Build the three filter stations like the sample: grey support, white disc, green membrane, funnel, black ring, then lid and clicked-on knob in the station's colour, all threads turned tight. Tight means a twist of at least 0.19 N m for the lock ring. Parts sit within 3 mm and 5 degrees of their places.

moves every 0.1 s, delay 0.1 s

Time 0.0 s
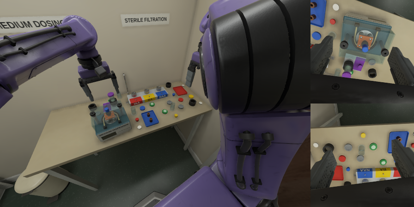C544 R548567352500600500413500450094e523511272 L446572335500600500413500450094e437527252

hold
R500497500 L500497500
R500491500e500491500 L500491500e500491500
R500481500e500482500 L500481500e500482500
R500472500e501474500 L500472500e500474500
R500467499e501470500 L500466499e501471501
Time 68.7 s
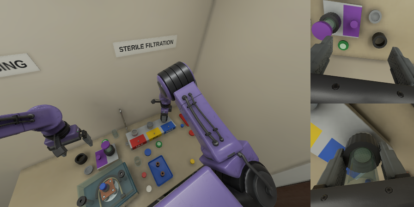C544 R517657373500600500524500597055e514542314 L412620298500600500410500457094e411519228

hold
hold
hold
R499500499500477500510
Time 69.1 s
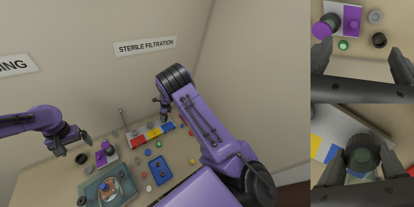C544 R517657373500600500535500594055e513543314 L412620298500600500410500457094e411519228

R499500499500455500509
R500500500500436500500
R501500500500428500500
R501500500500426500500
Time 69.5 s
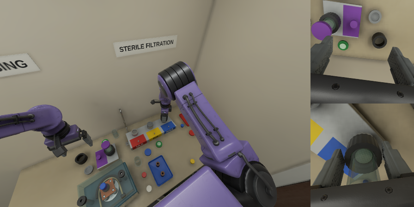C544 R517658372501600500501500600064e516542315 L412620298500600500410500457094e411519228

R500500500500425500500
R500500500500425500500
R499499500500425500500
R499499500500425500500
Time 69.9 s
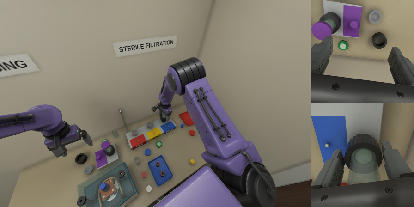C544 R517658372501600500437500578064e523539317 L412620298500600500410500457094e411519228

R499499500500425500500
R500500500500425500500
R500500500500425500500
R500500500500426500500
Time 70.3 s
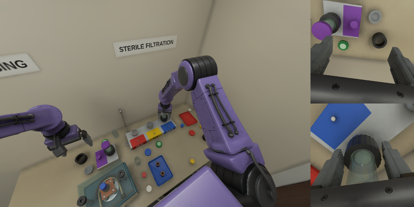C544 R517658372500600501400500509064e531538320 L412620298500600500410500457094e411519228

R500500500500426500500
R500500500500425500500
R500499500500425500500
R500499500500425500500
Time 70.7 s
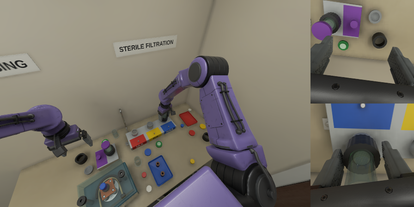C544 R517658372500600500431500428064e541539323 L412620298500600500410500457094e411519228

R500499500500426500500
R500500500500426500500
R500500500500425500500
R500500500500425500500
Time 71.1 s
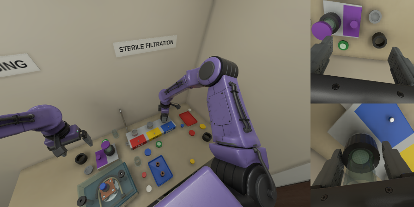C544 R517657372500600500504500400064e550542325 L412620298500600500410500457094e411519228

R500500501500425500500
R500500501500425500500
R501500500500425500500
R500500500500425501500
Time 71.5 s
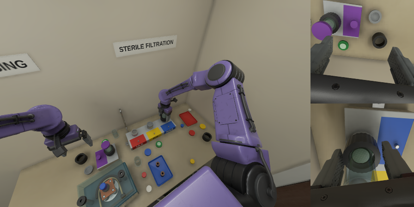C544 R517658372500600499567499426064e559546327 L412620298500600500410500457094e411519228

R500499500500433501485
R500500500500469500500e513509501
R500500500501512500500
R500500500501547500500
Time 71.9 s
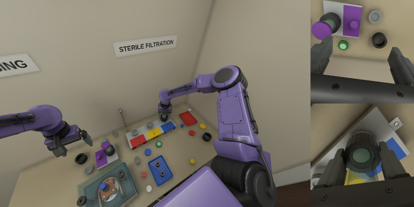C544 R517658372500600499600500497055e565551328 L412620298500600500410500457094e411519228

R500500500500565500500
R500500500500571500494
R500500500500573500500
R501500500500573500500
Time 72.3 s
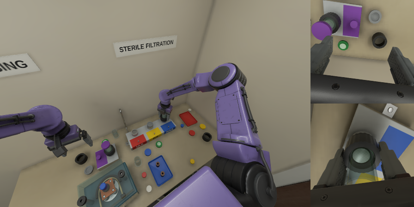C544 R517658372500600499584500445055e561548327 L412620298500600500410500457094e411519228

R501500500500573500500
R501500500500573500500
R501500499500573500500
R501500499500573500500
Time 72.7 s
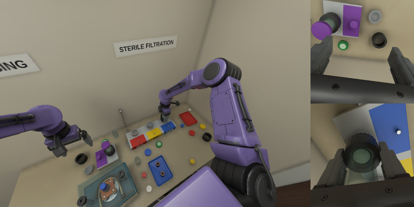C544 R517658373499600500521500402055e553543326 L412620298500600500410500457094e411519228

R501500499500573500500
R501500499500573499500
R501500498499573499500
R501500498499573500500
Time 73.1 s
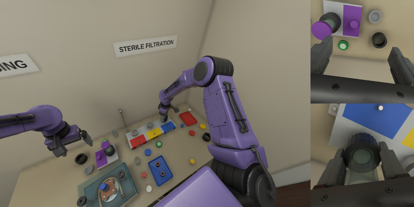C544 R517658373499600501447500415055e543540323 L412620298500600500410500457094e411519228

R501500498499569500500
R501500498499551500500
R501500497499530500500
hold
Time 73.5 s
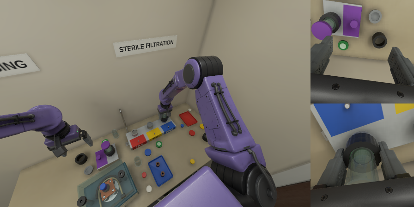C544 R517658373499600501406500466055e534538321 L412620298500600500410500457094e411519228

hold
hold
hold
R500500497499522500500
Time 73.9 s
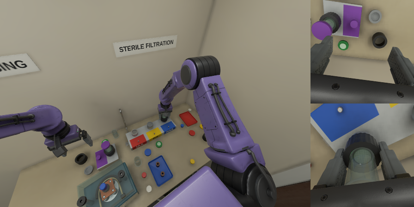C544 R517658373500600501401500484055e533538320 L412620298500600500410500457094e411519228

R501500497499545500500
R500500497499565500500
R500500497499574500500
R500500497499577500500
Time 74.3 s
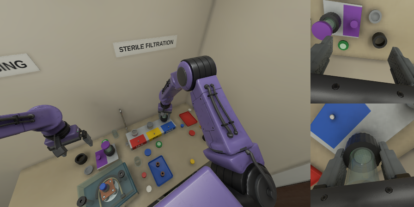C544 R517658373500600501402500519055e529539319 L412620298500600500410500457094e411519228

R500500497499578500500
R500500497499578500500
R500500498500577500500
R499500498500577500500
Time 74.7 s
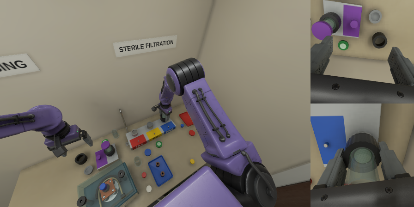C544 R517658373501600501447500585055e520540316 L412620298500600500410500457094e411519228

R499500498500574500500
R499500498500555500500
hold
hold
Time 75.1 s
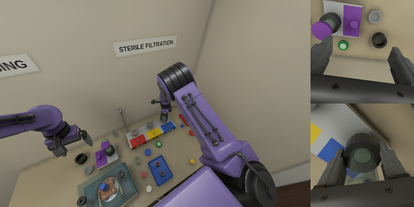C544 R517658373501600500522500598055e514543314 L412620298500600500410500457094e411519228

hold
R499500499500501500500
hold
hold
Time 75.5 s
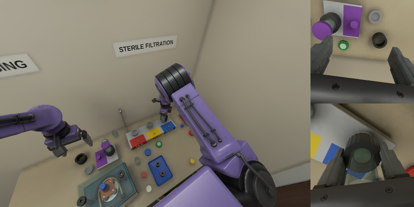C544 R517658373501600500533500594055e513543313 L412620298500600500410500457094e411519228

R499500499500478500510
R499500499500455500500
R500500499500436500500
R500500500500428500500
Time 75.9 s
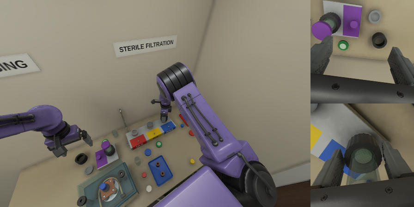C544 R517658372501600500518500598065e514543314 L412620298500600500410500457094e411519228

R500500500500426500500
R500500501500426500500
R500500500500426500500
R500500500500426500500
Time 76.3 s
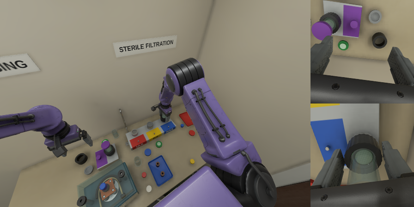C544 R517658372500600501436500577065e521540317 L412620298500600500410500457094e411519228

R499499500500425500500
R500499500500425500500
R500499500500426500500
R500500500500426500500
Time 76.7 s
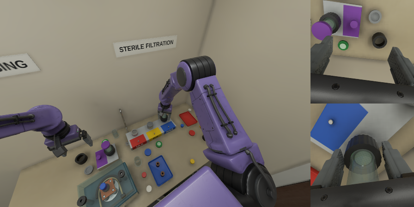C544 R517658372500600501400500508065e529539320 L412620298500600500410500457094e411519228

R500500500500426500500
R500500500500426500500
R500499500500426500500
R500499500500426500500
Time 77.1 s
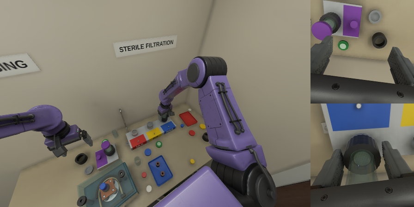C544 R517658372499600500418500443065e538539322 L412620298500600500410500457094e411519228

R500499500500426500500
R500500500501425500500
R500500500501425500500
R500500500500426500500
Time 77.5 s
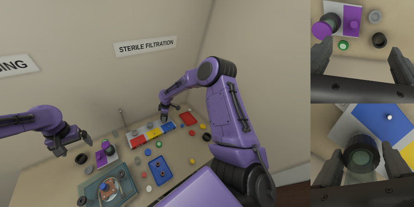C544 R517658372499600500493500400065e548541325 L412620298500600500410500457094e411519228

R500500500500426500500
R500500501500426500500
R500500500500426500500
R500500500500426500500e529519504
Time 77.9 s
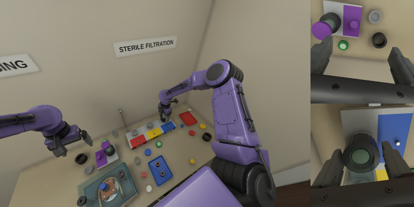C544 R517658372500600499567500425065e557545327 L412620298500600500410500457094e411519228

R500499500500426500500
R500499500500433500484
R501500501501469500500
R500500500500512501500
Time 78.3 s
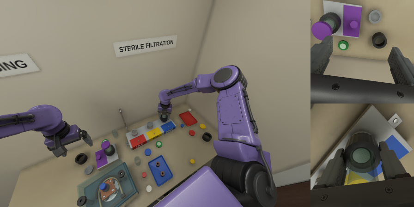C544 R517658372501600499600499492055e565551328 L412620298500600500410500457094e411519228

R500500500500547500500
R500500500500565500500
R500500500500571500500
R500500500500573500500
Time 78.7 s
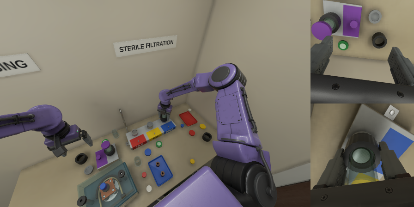C544 R517658372500600499588500452055e562549328 L412620298500600500410500457094e411519228

R501500500500573500500e475485495
R501500500500573500500
R501500500500573500500
R501500499500573499500
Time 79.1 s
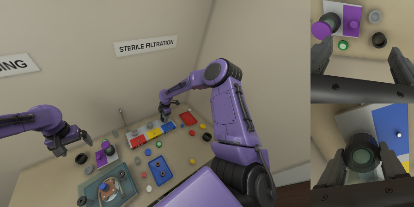C544 R517658372499600499529500404055e555544326 L412620298500600500410500457094e411519228

R501500499500573499500
R501500499500573499500
R502500499500573499500
R502500498499573499500
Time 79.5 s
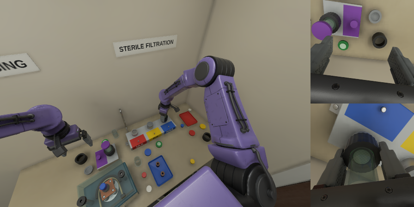C544 R517658373499600500462500407055e545540324 L412620298500600500410500457094e411518228

R501500498499573499500
R501500498499569500500
R501500498499551500500
hold
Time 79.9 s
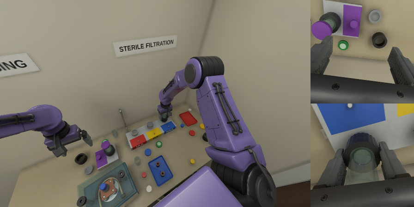C544 R517658373499600501405500468055e536539321 L412620298500600500410500457094e411518228

hold
R500500497500504500500
hold
hold
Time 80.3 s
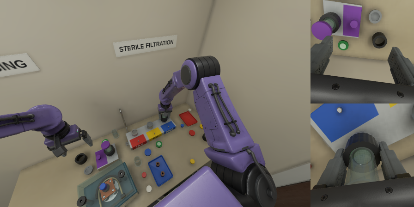C544 R517658373500600501401500485055e533539320 L412620298500600500410500457094e411518228

hold
R500500497499522500500
R501500497499545500500
R501501497499565500500
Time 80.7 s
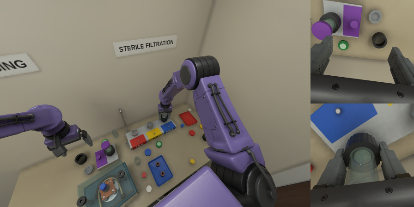C544 R517658373500600501401500489055e532539320 L412620298500600500410500457094e411518228

R500501497499573500500
R500501497499576500500
R500501497500578500500
R500501497500578500500
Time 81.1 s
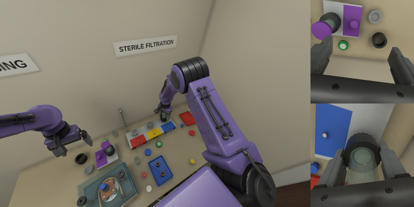C544 R517658373500600501418500557055e525539318 L412620298500600500410500457094e411518228

R500501498500578500500
R499501498500578500500
R500501498500575500504
R500499499500482501500
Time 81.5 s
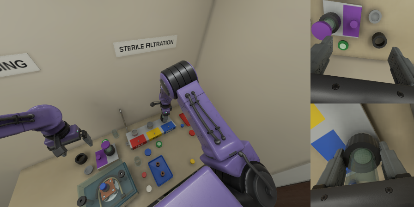C544 R517658373501600500485500599056e517542315 L412620298500600500410500457094e411518228

hold
hold
hold
hold
